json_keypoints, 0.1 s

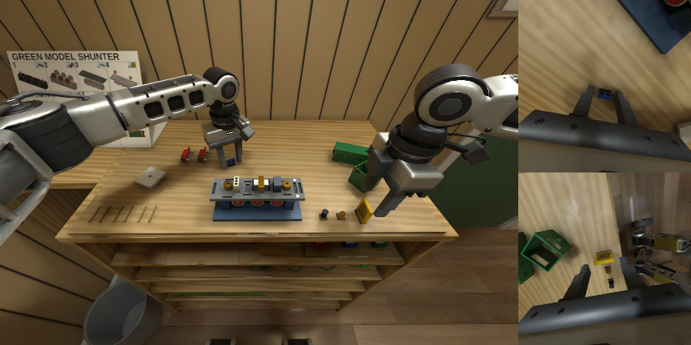R 359 -232 83, 0 0 -100, -100 -1 0, 54. L 534 81 30, 0 0 -100, -47 88 0, 38. Base. Head 0 45. Camera 121 0 394, 71 0 -71, 0 -100 0
{"right": {"points": [358.5, -232.4, 203.2, 395.7, -232.1, 83.4, 322.1, -232.5, 83.1]}, "left": {"points": [534.3, 80.6, 149.8, 520.6, 106.1, 29.8, 548.0, 55.0, 29.9]}, "base": [0.0, 0.0, 0.000], "head": [0.001, 0.785]}

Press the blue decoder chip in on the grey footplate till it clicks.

{"left": {"points": [534.2, 80.7, 150.0, 526.7, 94.8, 30.0, 541.8, 66.6, 30.0]}}
